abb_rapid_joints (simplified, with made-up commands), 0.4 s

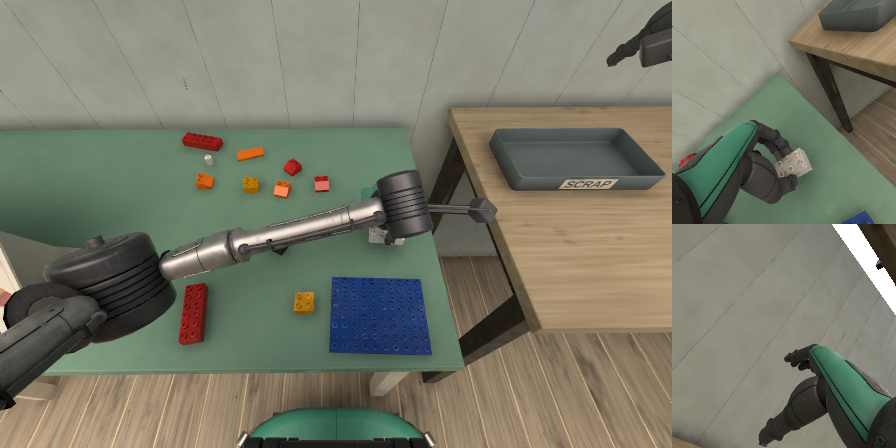R joints 24 57 5 112 21 -35 38, 637 -405 340, 81 -7 -58, 58 -5 82, 96, tips 15 -12 123, 21 106 124, 4 106 125, -13 107 122, -28 104 102. L joints 63 10 -75 99 17 -92 73, 477 -97 44, 0 0 -100, -100 6 0, 25, tips 15 -25 124, 24 -65 125, 6 -66 125, -10 -40 61, -21 -40 55. Torso joints 194. Base. Head 0 43. Camera 161 0 491, 59 0 -81, 0 -100 0
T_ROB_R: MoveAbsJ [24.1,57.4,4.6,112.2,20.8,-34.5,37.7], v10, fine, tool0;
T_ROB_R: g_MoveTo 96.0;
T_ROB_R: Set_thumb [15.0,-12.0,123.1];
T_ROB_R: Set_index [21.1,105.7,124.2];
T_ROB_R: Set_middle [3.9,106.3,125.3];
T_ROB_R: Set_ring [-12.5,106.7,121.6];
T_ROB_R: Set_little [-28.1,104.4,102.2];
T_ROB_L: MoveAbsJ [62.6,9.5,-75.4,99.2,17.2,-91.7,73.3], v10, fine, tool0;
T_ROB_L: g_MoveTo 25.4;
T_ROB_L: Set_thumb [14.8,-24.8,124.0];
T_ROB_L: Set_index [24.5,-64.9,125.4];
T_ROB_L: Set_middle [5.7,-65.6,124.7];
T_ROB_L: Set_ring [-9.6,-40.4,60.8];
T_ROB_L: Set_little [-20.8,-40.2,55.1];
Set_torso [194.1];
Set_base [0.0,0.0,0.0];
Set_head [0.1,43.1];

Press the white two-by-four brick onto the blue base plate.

T_ROB_R: MoveAbsJ [24.1,57.3,4.5,112.1,20.7,-34.5,37.7], v10, fine, tool0;
T_ROB_L: MoveAbsJ [60.5,12.1,-78.1,114.3,16.0,-102.9,79.7], v200, fine, tool0;
T_ROB_L: g_MoveTo 10.7;
T_ROB_L: Set_thumb [19.1,-60.3,110.1];
T_ROB_L: Set_index [21.4,-46.5,118.9];
T_ROB_L: Set_middle [5.1,-50.0,118.1];
T_ROB_L: Set_ring [-9.6,-40.8,57.4];
T_ROB_L: Set_little [-21.1,-41.0,52.2];
Set_base [-0.2,0.2,0.0];
Set_head [0.0,42.9];
